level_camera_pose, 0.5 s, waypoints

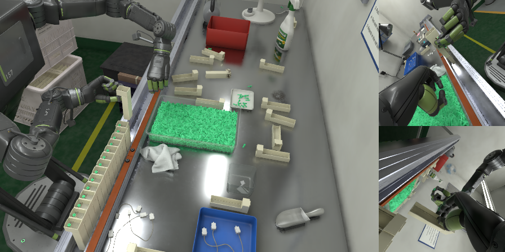R -189 675 837, 98 2 -19, 19 1 98, 0, tips 14 40 124, 23 52 125, 6 53 125, -10 43 56, -22 42 51. L -97 731 943, 0 100 -1, 18 1 98, 0, tips 17 -37 106, 19 -54 108, 7 -44 66, -10 -41 59, -22 -40 53. Base. Camera 870, 3 69 72, 100 -4 0
R453669459598502481519501598000t500500500i500500500m500500500r500500500l500500500 L476683486500600499518501598000t500500500i500500500m500500500r500500500l500500500 B500500500

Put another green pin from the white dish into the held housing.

R453679459598502481519501598000t500511496i499494497m500495498l501500501 L476682486t500497499i501503499
